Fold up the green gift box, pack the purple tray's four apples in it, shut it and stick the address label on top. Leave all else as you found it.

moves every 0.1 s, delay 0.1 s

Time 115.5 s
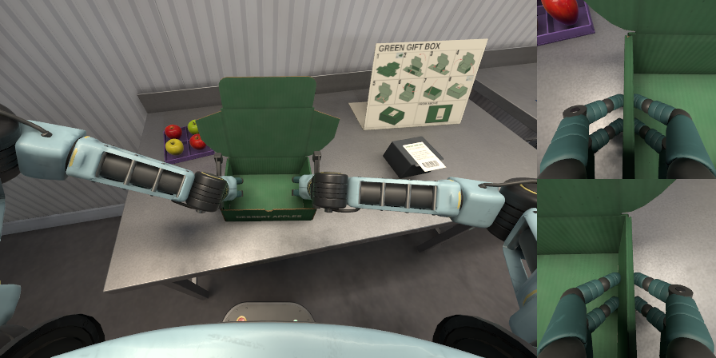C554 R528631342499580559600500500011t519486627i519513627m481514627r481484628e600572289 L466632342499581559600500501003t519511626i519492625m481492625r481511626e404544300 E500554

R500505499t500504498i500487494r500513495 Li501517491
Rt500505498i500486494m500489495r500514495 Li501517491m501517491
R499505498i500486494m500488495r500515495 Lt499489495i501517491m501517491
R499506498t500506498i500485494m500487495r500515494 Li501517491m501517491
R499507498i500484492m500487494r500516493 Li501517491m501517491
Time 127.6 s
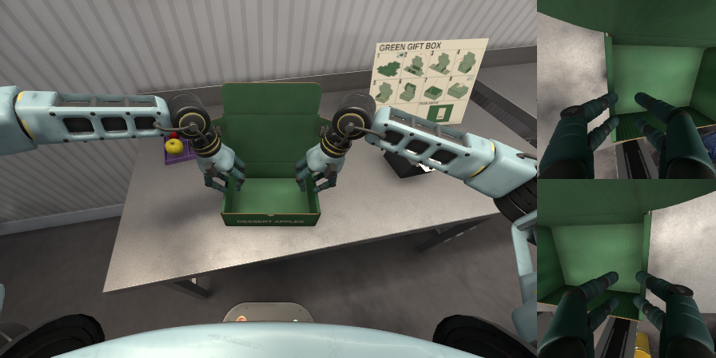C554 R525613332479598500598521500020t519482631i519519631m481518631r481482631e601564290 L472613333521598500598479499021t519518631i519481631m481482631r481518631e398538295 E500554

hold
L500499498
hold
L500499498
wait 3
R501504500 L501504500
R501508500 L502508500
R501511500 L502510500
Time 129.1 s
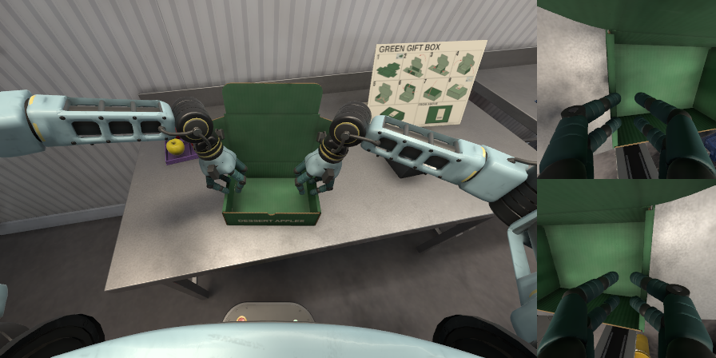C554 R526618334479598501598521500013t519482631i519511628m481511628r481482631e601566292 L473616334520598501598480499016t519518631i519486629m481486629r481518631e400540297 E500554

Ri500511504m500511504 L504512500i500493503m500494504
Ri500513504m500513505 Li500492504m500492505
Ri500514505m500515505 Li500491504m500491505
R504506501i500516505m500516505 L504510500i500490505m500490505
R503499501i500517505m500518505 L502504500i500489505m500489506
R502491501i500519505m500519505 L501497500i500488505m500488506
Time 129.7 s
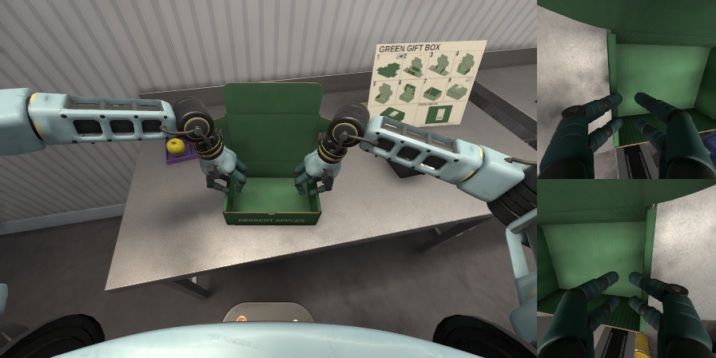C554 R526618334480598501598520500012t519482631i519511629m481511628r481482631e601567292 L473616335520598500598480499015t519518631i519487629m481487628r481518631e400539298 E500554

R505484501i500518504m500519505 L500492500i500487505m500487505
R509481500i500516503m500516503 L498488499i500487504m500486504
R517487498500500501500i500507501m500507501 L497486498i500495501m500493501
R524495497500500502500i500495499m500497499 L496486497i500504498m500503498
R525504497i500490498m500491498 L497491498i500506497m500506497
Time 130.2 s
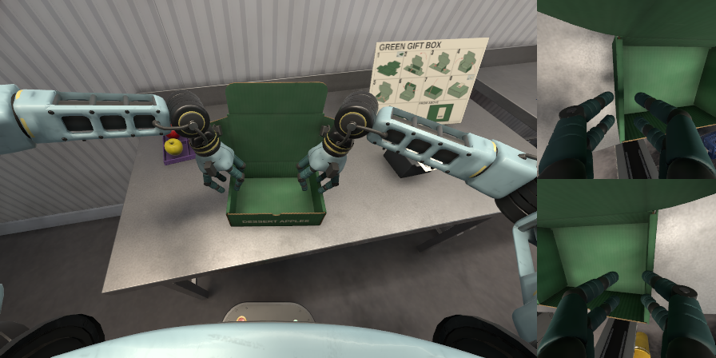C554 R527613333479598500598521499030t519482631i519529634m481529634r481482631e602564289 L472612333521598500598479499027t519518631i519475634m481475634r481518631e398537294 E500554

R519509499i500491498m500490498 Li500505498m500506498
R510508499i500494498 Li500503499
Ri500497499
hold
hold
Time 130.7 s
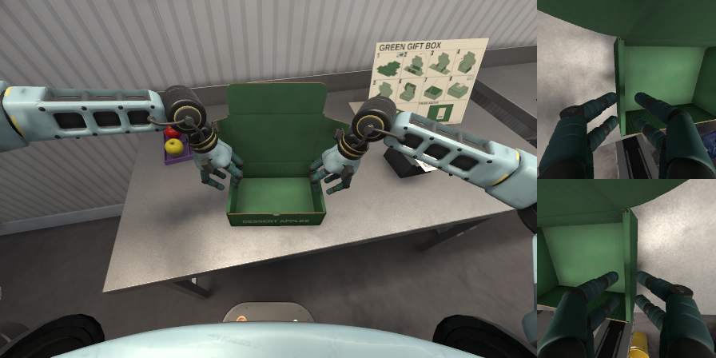C554 R535615333477597500597523499020t519482631i519519631m481519632r481482631e607564285 L471610333521598500598479499021t519518631i519481631m481481631r481518631e397537293 E500554

hold
R507500501
R512501503500499500500
R512504502
R506506501
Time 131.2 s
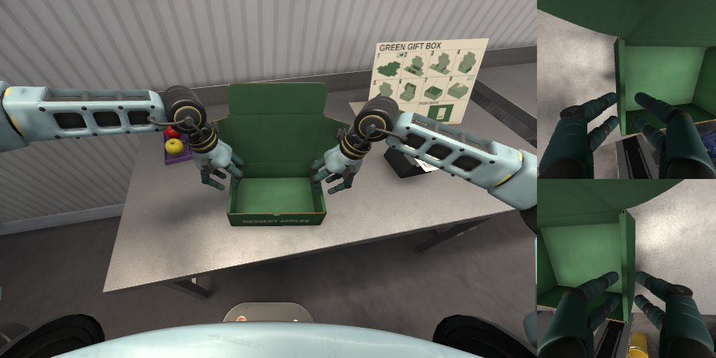C554 R537615333477597500597523500020t519482631i519518631m481519631r481482631e608564284 L471610333521598500598479499021t519518631i519481631m481482631r481518631e397537294 E500554

R502509500 L500499499
R500510499
R499511499
R500513498t500499500 L500500499
R500513499r500499501
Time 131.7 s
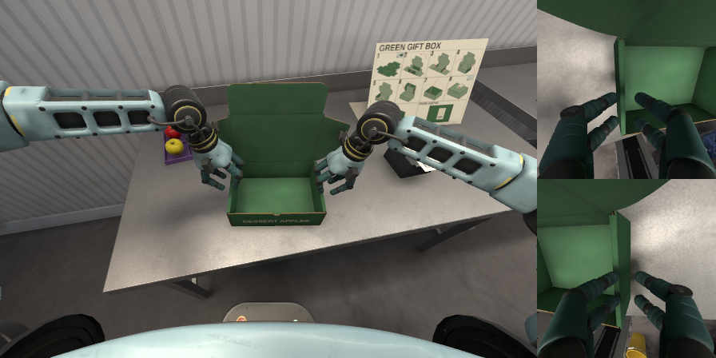C554 R538618334477597500597523500019t519483631i519518631m481519631r481483630e608565283 L471610333521598500598479499021t519518631i519481631m481482631r481518631e397537294 E500554

R501513499
Ri500498500m500498499r500499501
Rt500502500i500493498m500492498r500504500
Rt500506498i500487495m500487495r500510497
Rt500509497i500485493m500484493r500514495
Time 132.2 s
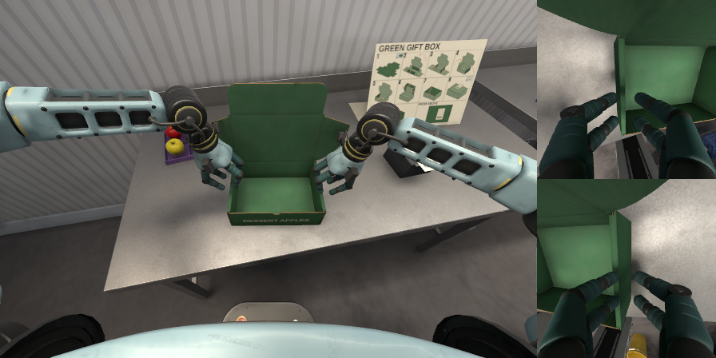C554 R538618335475597500597525500017t519483630i519516631m481516631r481483629e609566284 L471610334521598500598479499021t519518631i519481631m481482631r481518631e397537295 E500554

R502509499i500489495m500489495r500513496e499498502 L494500500
R502500499t500501501i500499500m500499500r500505500 L470500497503502502500
R502489499t500490504i500512504m500512504r500492504 L444500496506503504500
R503473499499501499500t500488504i500518505m500518505r500488504 L424502503509505506500r500496499e458506457
R503457497499505503500t500489503i500516504r500488503 L419503513509505506500e465508460
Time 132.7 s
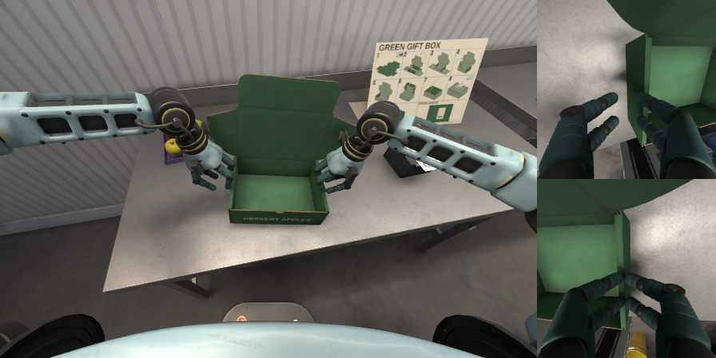C554 R538618334476597500597524500004t519487628i519507627m481507627r481488628e608564283 L462610333519598503598481497022t519519631i519481631m481482631r481521631e390538288 E500554

R504447495495517512500t500494501r500492502 L422505525509505507500e476506469
R506445495489529521500 L426506535509505507500
R507444502484536528500m500502500 L429506543509505508500
R507444510480537530500 L431506546509505508500
R507445518476536531500 L430506546509505507500
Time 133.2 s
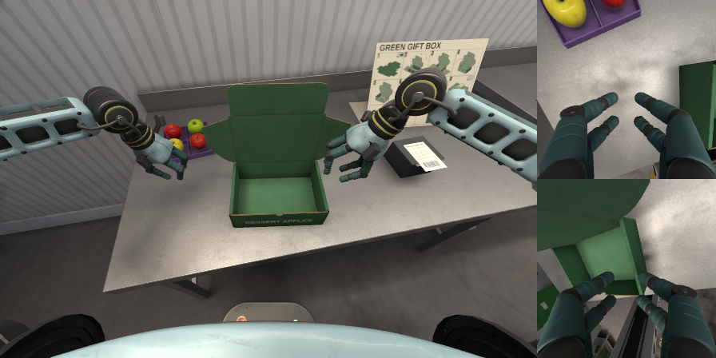C554 R540596333457590500586541470030t519476631i519523631m481522631r481477631e614559277 L429612345512598515599490488021t519518631i519481631m481482631r481519631e380541276 E500554

R507448524473534531500 L434505542508504507500
R508451530470531531500 L454503527
R509454534467528530500 L477501513
R510458537465525530500
R509462538463522531500 L499499500
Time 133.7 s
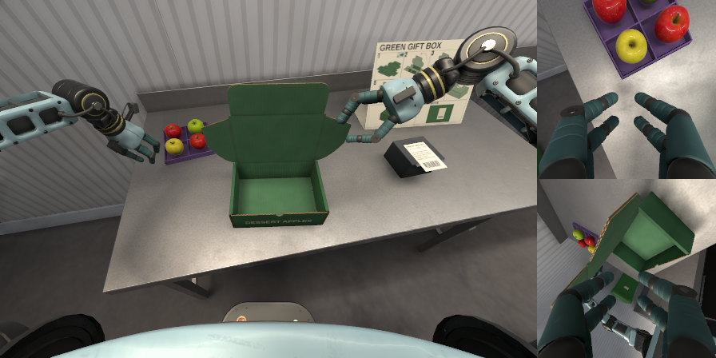C554 R542573344421562499536545419030t519476631i519523631m481523631r481477631e615558276 L406614360505597523598499482021t519518631i519481631m481482631r481518631e380544276 E500554

R509468538461519531500 L500499499501500501500
R507474534463515529500
R505484522474509519500
R502493510487505510500
hold
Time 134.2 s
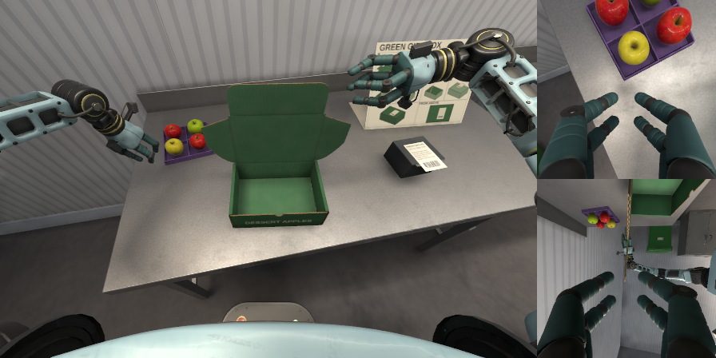C554 R545558359403522499501500400030t519476631i519523631m481523631r481477631e607561285 L405614360504597524598500482021t519518631i519481631m481482631r481518631e380543276 E500554

hold
hold
B500500498
B499503489
B498507473
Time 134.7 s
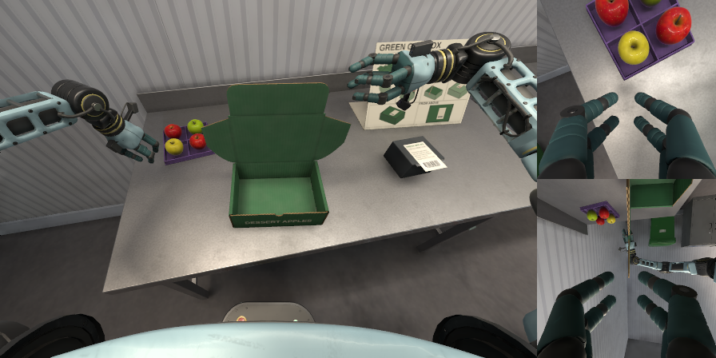C554 R545558360402521500499499400030t519476631i519523631m481523631r481477631e608561285 L405614360504597524598500482021t519518631i519481631m481482631r481518631e380544276 E500554

B497511455
B497514443
B497516436
B497516435
B497515440
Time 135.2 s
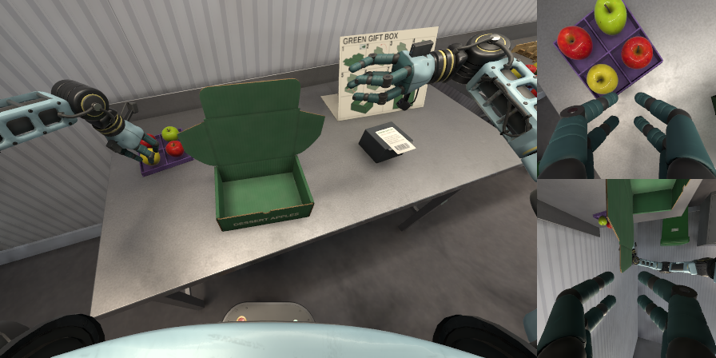C554 R545558360402521500499499400030t519476631i519523631m481523631r481477631e608561285 L405614360504597524598500482021t519518631i519481631m481482631r481518631e380544276 E500554

R500499499 B497513451
B498509465
B499504483
hold
hold
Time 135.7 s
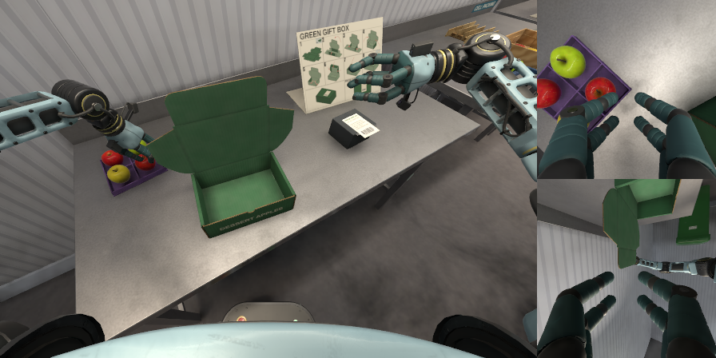C554 R546558360402521500499499400030t519476631i519523631m481523631r481477631e608561285 L405614360504597524598500482021t519518631i519481631m481482631r481518631e380544276 E500554

L489500500500499500500t500510500i500491500m500490500r500510500 B500500499
L476501501t500506500i500494500m500494500r500506500
L467503502500498500500t500516500i500484500m500484500r500516500
L467503502t500516500i500484500m500484500r500516500
L477502501
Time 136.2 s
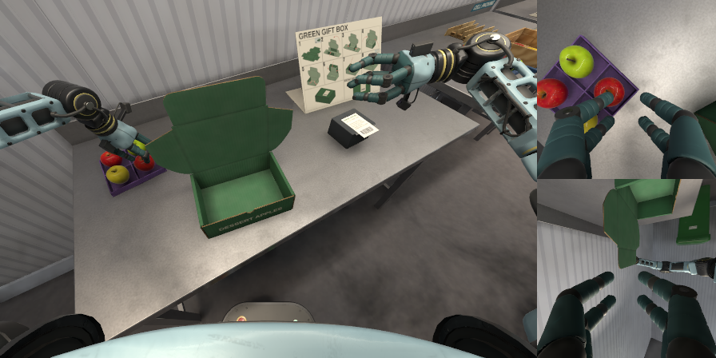C554 R545558360402521500499499400030t519476631i519523631m481523631r481477631e608561285 L399615361504597524599500483038t519527631i519474631m481474632r481527631e379544275 E500554

L489501500500499500500
hold
Li500498500
hold
L500501500t500499500i500502500m500501500r500498500
L500514505i500501500m500500499r500499500
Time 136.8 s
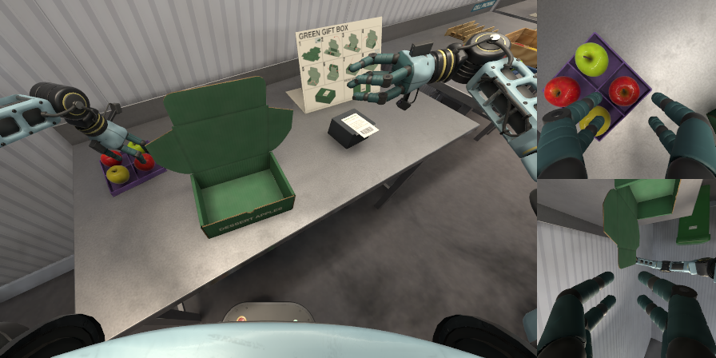C554 R545558360402521500499499400030t519476631i519523631m481523631r481477631e608561285 L393616362504597524599500485064t519540631i519460631m481461631r481540631e379545274 E500554

L500529511
L500537512t500495500i500506500m500506500r500493500
L501535510i500505500m500505500r500495500
L501525506t500495500i500505500m500505500r500495500
L501516503t500495500i500505500m500505500r500495500
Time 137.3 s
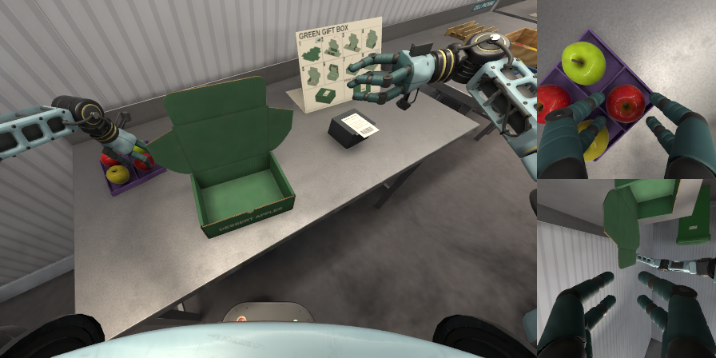C554 R545558360402521500499499400030t519476631i519523631m481523631r481477631e608561284 L393628366504597523599500484054t519535631i519465631m481465631r481534631e383550281 E500554

Lt500495500i500505500m500505500r500495500
Lt500495500i500505500m500499500r500495500
Lt500495500i500501500m500499500r500500499
Lt500496499i500508498m500508499r500493499
Lt500492498i500516496m500518497r500485497
L500498499t500488497i500523494m500524495r500479495
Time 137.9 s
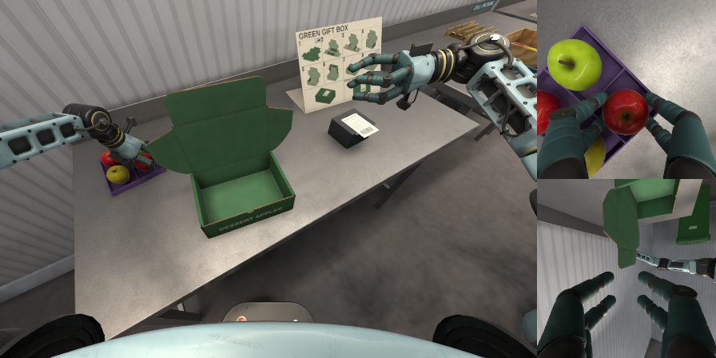C554 R545558360402521500499499400030t519476631i519523631m481523631r481477631e608561285 L393631367504597524599500485045t519530631i519468631m481466631r481531631e383550282 E500554

L500487499m500522495
L500472498i500520495
L500453492m500520495r500479495e492483487
L500440483501499500500e487479478
L502435468501497501500
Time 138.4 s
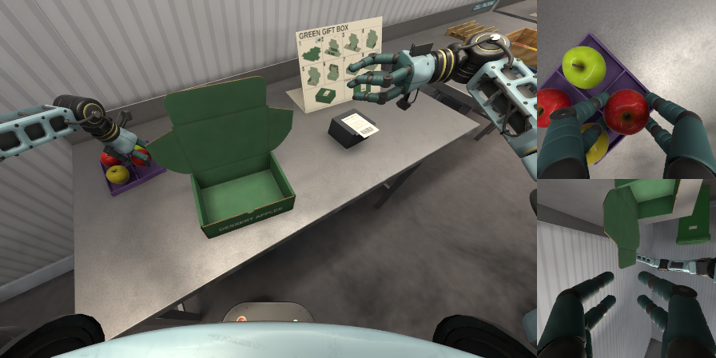C554 R546558360402521500499499400030t519476631i519523631m481523631r481477631e608561284 L393620365504597524599500485042t519529631i519471631m481469631r481530631e380545277 E500554

L505435454501496501500
L510437446501495501500
L515438445501494500500
L523440446501493500500
L531442449502492501500
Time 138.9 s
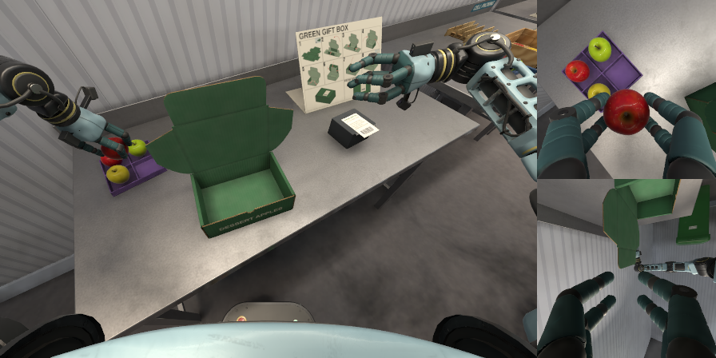C554 R546558360402521500499499400030t519476631i519523631m481523631r481477631e608561285 L396595348501596527600501491042t519529631i519471631m481469631r481530631e373544260 E500554

L543448453502491501500
L554455459502490501500
L566468468502490500500
L574482478503490500500e513467530
L580498489503490500500
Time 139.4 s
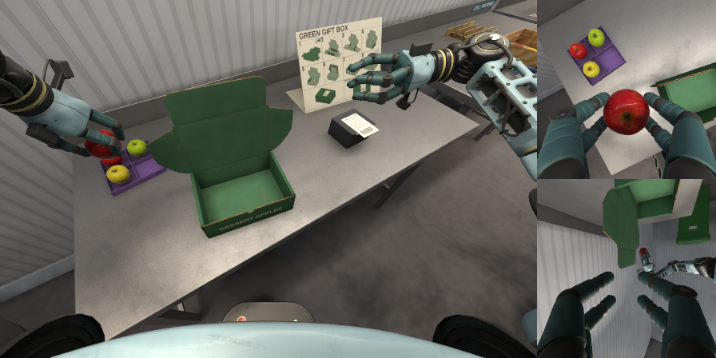C554 R545558360402521500499499400030t519476631i519523631m481523631r481477631e608561285 L415573330496595532600503505042t519529631i519471631m481469631r481530631e372543255 E500554

L581510498503490500500
L579523506503490500500
L576532512504491499500
L571540516504491499500e556480561
L568545519504492499500e561490558
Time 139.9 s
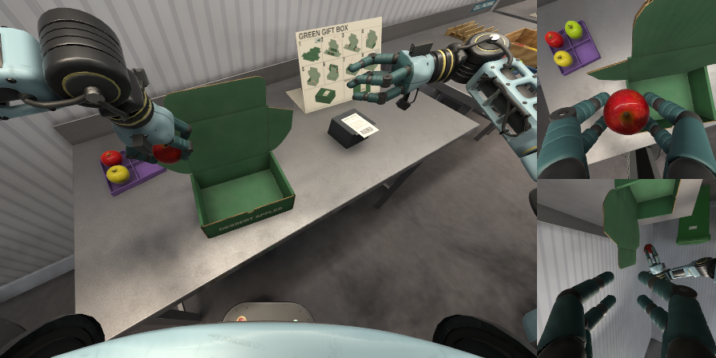C554 R545558360402521500499499400030t519476631i519523631m481523631r481477631e607561285 L452580330489593536598504522042t519529631i519471631m481469631r481530631e390525283 E500554

L562551521504493499500e564501553
L558555523504493498500e564513548
L552560524505493498500
L545559523505494498500
L531543515504496499500
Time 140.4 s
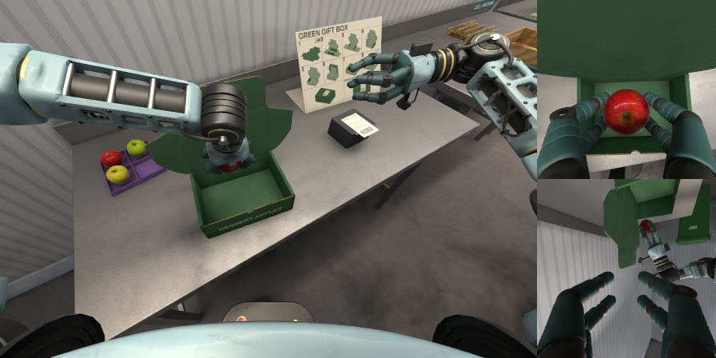C554 R545558360402521500499499400030t519476631i519523631m481523631r481477631e607561284 L477603341484591539594502534042t519529631i519471631m481469631r481530631e418530303 E500554

L515522507
hold
hold
L499500499
L500503500500500499500
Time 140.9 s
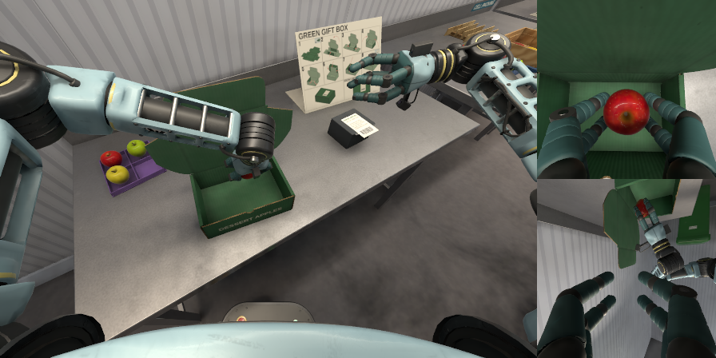C554 R545558360402521500499499400030t519476631i519523631m481523631r481477631e607561284 L483612344484590541593501536042t519529631i519471631m481469631r481530631e423533305 E500554

L503518506
L504534510
L504542511
L501541509
L500533505
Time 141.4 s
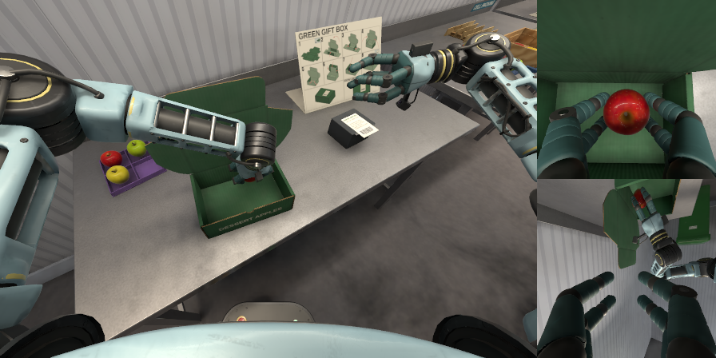C554 R545558360402521500499499400030t519476631i519523631m481523631r481477631e607561284 L484623347484590540593500536042t519529631i519471631m481469631r481530631e427541307 E500554

L499524501t499491498i500515497m500515497r500484497
L499514499t500497499i500505499m500505499r500495499
L499506499t500501500i500499500m500499500r500501500
Lt500503500i500497500m500497500r500503500
Lt500505500i500495500m500495500r500505500
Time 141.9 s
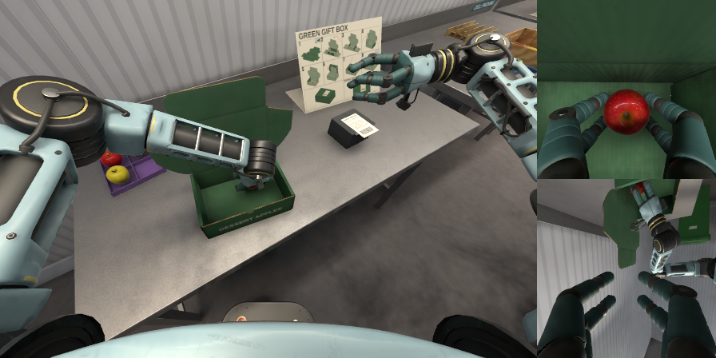C554 R545558360402521500499499400030t519476631i519523631m481523631r481477631e607561284 L484631348484590541593500536045t519530631i519469631m481468631r481532631e428545308 E500554

Lt500506500i500494500m500495500r500505500
Lm500497500
Lt500502500i500498500m500499500r500501500
hold
hold
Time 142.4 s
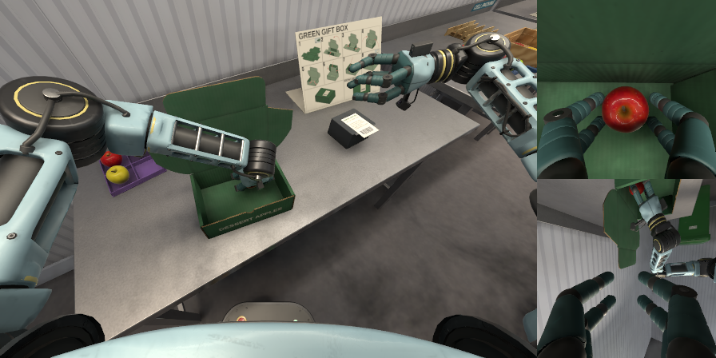C554 R545558360402521500499499400030t519476631i519523631m481523631r481477631e607561284 L484631348484590541593500536057t519537631i519463631m481463631r481537631e428545308 E500554

hold
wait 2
L498499499
L497499499
hold
hold
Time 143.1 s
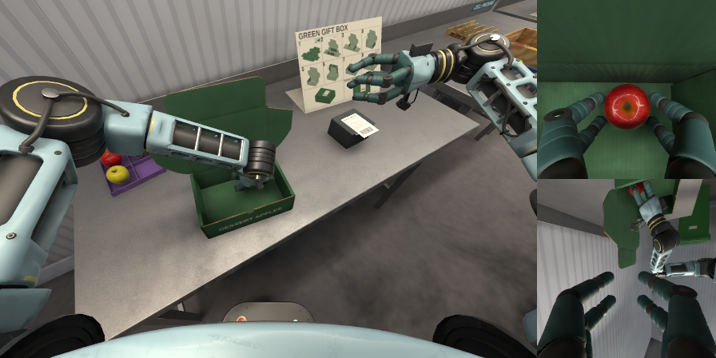C554 R545558360402521500499499400030t519476631i519523631m481523631r481477631e607561284 L484631348484590541593500536057t519537631i519463631m481463631r481536631e428545308 E500554

hold
L501481494t499503500i500496500m500497500r500504500
L501462489e495477496
L494444483500501500500i500497500r500503500e484466491
L484438479e474464486
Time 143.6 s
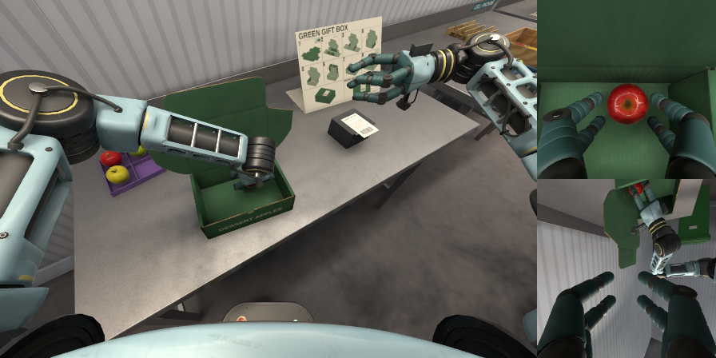C554 R545558360402521500499499400030t519476631i519523631m481523631r481477631e607561284 L484626347485590541593500536062t518539631i519461631m481461631r481539631e426542307 E500554

L468436476498501500500e458465478
L456438475497502500500e447469470
L447441475497503500500e441475462
L443444475497503500500
L440446477496503501500
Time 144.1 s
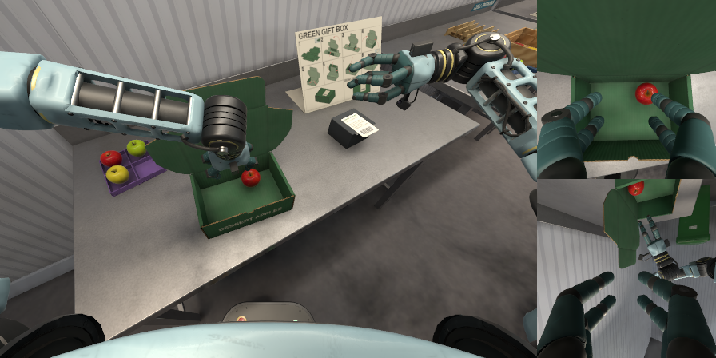C554 R545558360402521500499499400030t519476631i519523631m481523631r481477631e607561285 L468597336487591540595500533063t518540631i519460631m481460631r481540631e402525293 E500554

L438449480496503501500
L434453484496504500500
L430458487496504500500
L425467491495504500500
L421476496495504500500
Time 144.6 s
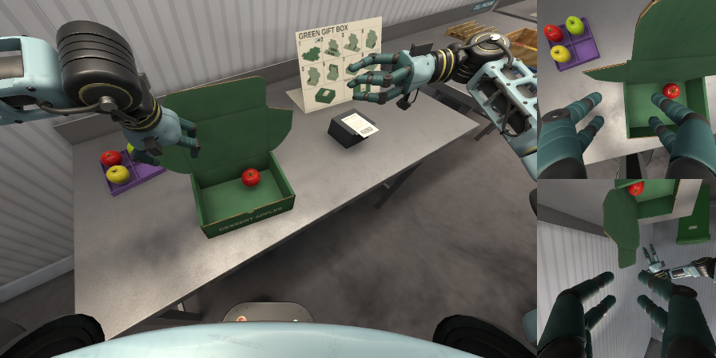C554 R545558360402521500499499400030t519476631i519523631m481523631r481477631e607561285 L441576330490593536596500527063t518540631i519460631m481460631r481540631e379531268 E500554

L420490503495505500500
L420503509495505500500
L423519514496505500500
L428532519496505500500
L435544522497504501500
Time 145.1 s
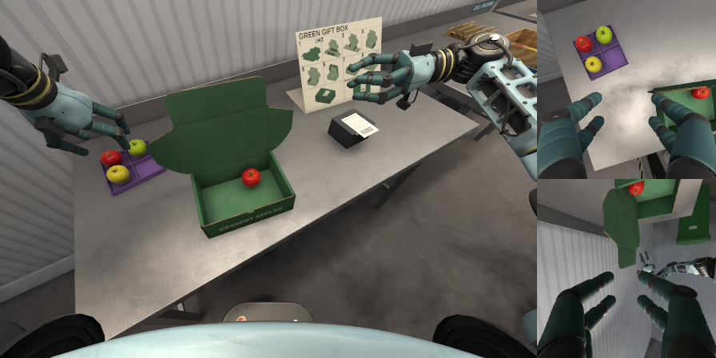C554 R546558360402521500499499400030t519476631i519523631m481523631r481477631e608561285 L410574332494595530598500520063t518540631i519460631m481460631r481540631e372543255 E500554

L442552524497504501500
L449559525497504501500
L454563526498504500500e503499514
L460567526498503500500e506496523
L465564525499503500500e506500527
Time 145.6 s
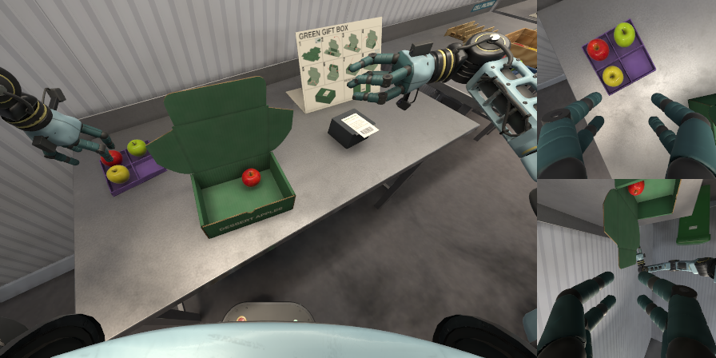C554 R545559360402521500499499400030t519476631i519523631m481523631r481477631e608561285 L384600344498597525599499512063t518540631i519460631m481460631r481540631e372547256 E500554

L476546517500502501500e506502521
hold
hold
hold
hold
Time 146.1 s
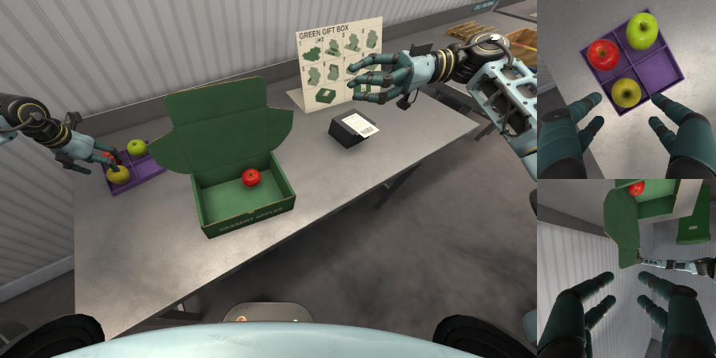C554 R546558360402521500499499400030t519476631i519523631m481523631r481477631e608561284 L376614350498597524599500510063t518540631i519460631m481460631r481540631e373547261 E500554

L500500499
hold
L501500499
hold
hold
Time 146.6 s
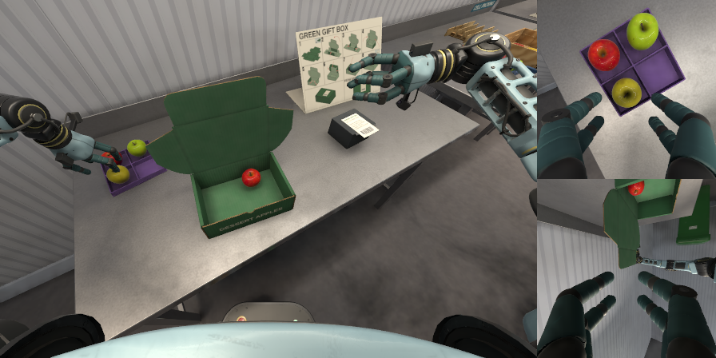C554 R545558360402521500499499400030t519476631i519523631m481523631r481477631e608561285 L376614350497597524599500510063t518540631i519460631m481460631r481540631e373547261 E500554

L501500499
hold
hold
hold
L500516503t500499500i500501500m500501500r500499500
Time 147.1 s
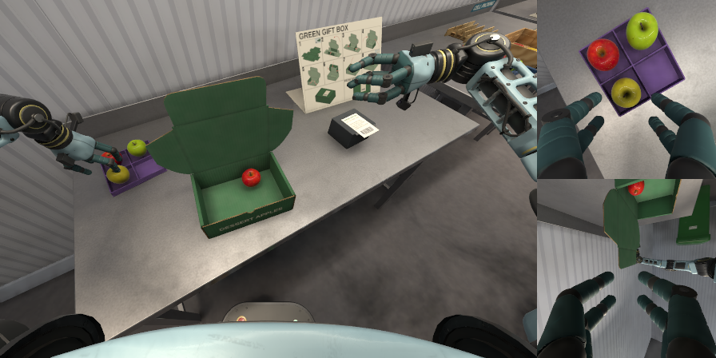C554 R546558360402521500499499400030t519476631i519523631m481523631r481477631e608561285 L377615350497597524599500510063t518540631i519460631m481460631r481540631e373547261 E500554

L499532508
L499541510t500495500i500507500m500507500r500493500
L499537509i500505500m500505500r500495500
L499526505t500495500i500505500m500505500r500495500
L500516502t500495500i500505500m500505500r500495500
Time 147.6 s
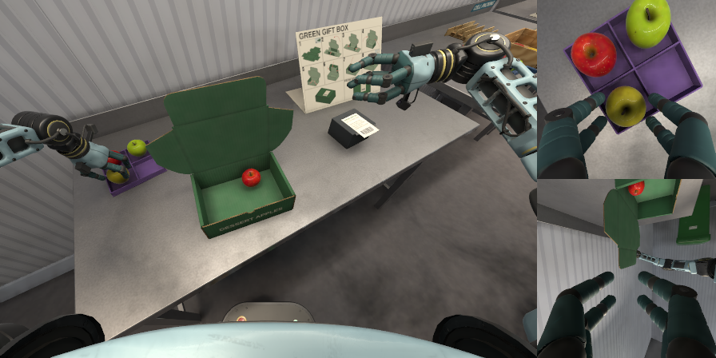C554 R545558360402521500499499400030t519476631i519523631m481523631r481477631e608561284 L376628353498597524599500510054t518535631i519465631m481465631r481535631e375549267 E500554

L500507500t500495500i500505500m500505500r500495500
Lt500495500i500505500m500505500r500495500
Lt500495500i500501500m500500499r500501500
Lt500496500i500507499m500507499r500493499
Lt500492499i500515497m500515497r500484497
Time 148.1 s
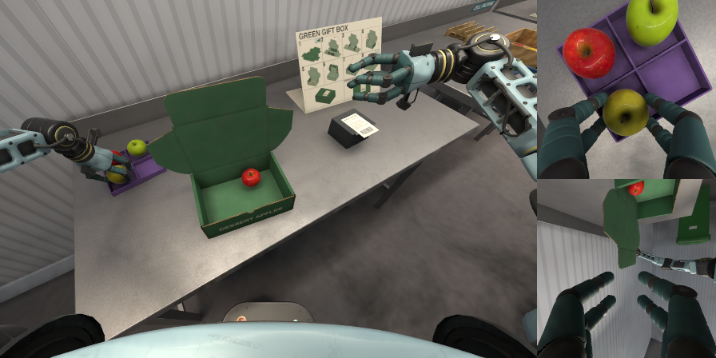C554 R545558360402521500499499400030t519476631i519523631m481523631r481477631e608561285 L376631354497597524599500510046t518530631i519468631m481468631r481532631e376550269 E500554

L500498499t500488497i500522495m500522495r500478495
L501486499i500520495
L501471498
L504454492
L509442485501499500500
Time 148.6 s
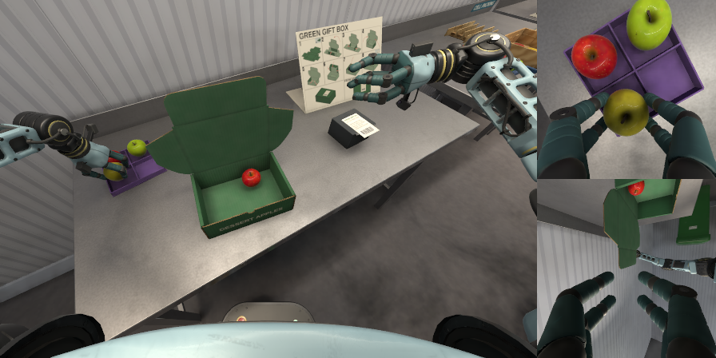C554 R546558360402521500499499400030t519476631i519523631m481523631r481477631e608561284 L376625354498597524599500510042t518529631i519471631m481470631r481530631e375549267 E500554

L522438473501498500500
L533438463502497501500
L542440459502496501500
L546440460503495501500
L549441464502495501500
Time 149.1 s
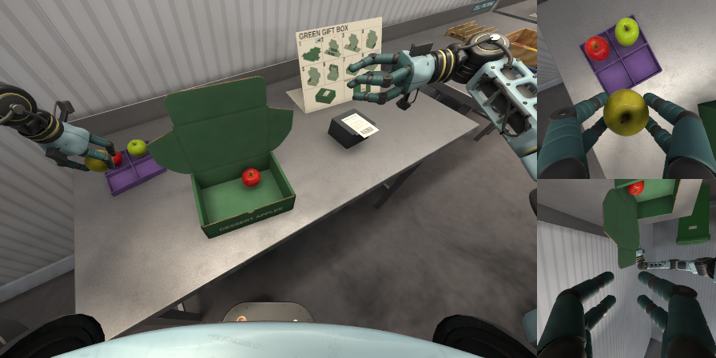C554 R546558360402521500499499400030t519476631i519523631m481523631r481477631e608561285 L388599341496596528599501514042t518529631i519471631m481470631r481530631e371549253 E500554

L552442468503495501500
L556445472503495501500
L562449475503495501500
L569459481503495501500e509467530
L575473487504494501500e516459539
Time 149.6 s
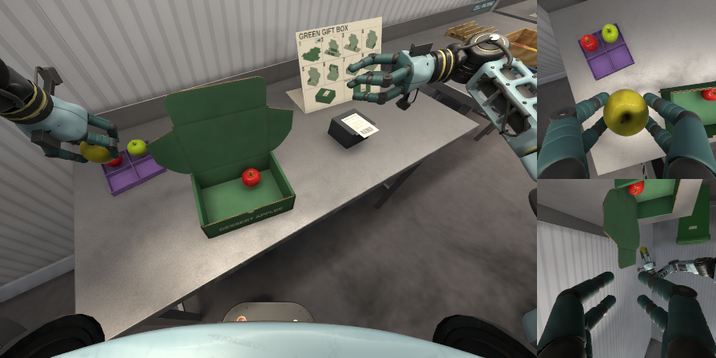C554 R545558360402521500499499400030t519476631i519523631m481523631r481477631e608561285 L412575329491594533598502522042t518529631i519471631m481470631r481530631e371546252 E500554

L576495495504494501500
L575517502504494500500
L569539508504495500500
L561553512504496499500
L552563513503496499500e539496553
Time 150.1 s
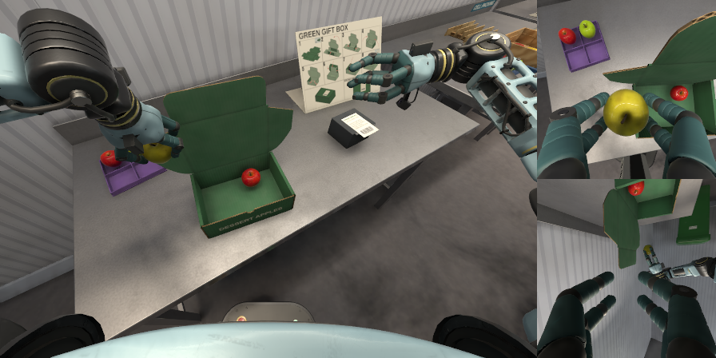C554 R545558360402521500499499400030t519476631i519523631m481523631r481477631e607561285 L443578329486592537595502531042t518529631i519471631m481470631r481530631e380530272 E500554

L546568514503497499500e541505551
L540572514503498499500e543515548
L535570514503498499500e540522542
L523550509
L512525503
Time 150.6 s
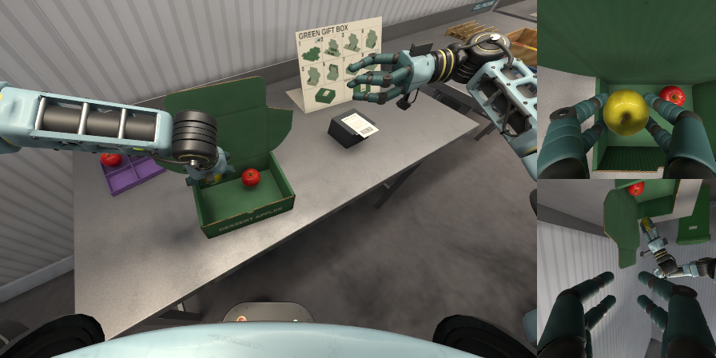C554 R545558360402521500499499400030t519476631i519523631m481523631r481477631e607561285 L461608336483590540593501536042t518529631i519471631m481470631r481530631e398533294 E500554

hold
L500501498
hold
hold
hold
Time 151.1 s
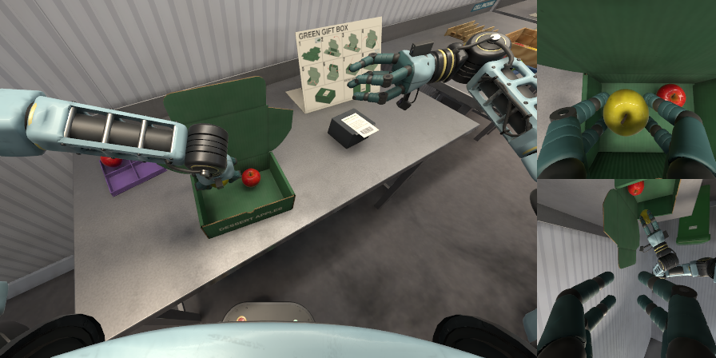C554 R545558360402521500499499400030t519476631i519523631m481523631r481477631e607561285 L463612337484590541593500536042t518529631i519471631m481470631r481530631e402535297 E500554

L499499500
hold
hold
L499499499
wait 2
L503518504
L505535509
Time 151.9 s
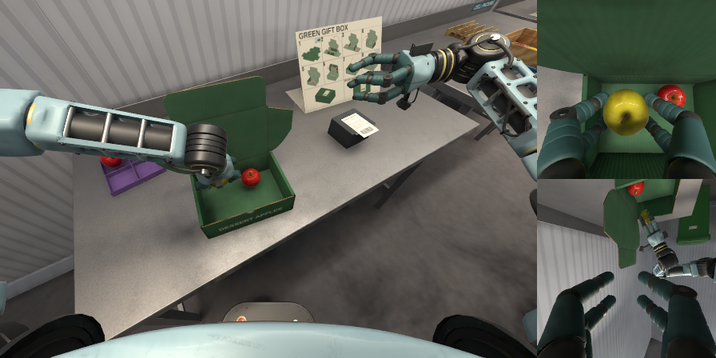C554 R545558360402521500499499400030t519476631i519523631m481523631r481477631e607561285 L463612337484590541593500536042t518529631i519471631m481470631r481530631e402535297 E500554

L505545511
L503542509
L501534504
L499524501t500491498i500515496m500515497r500485496
L499514499t500497499i500505499m500505499r500495499
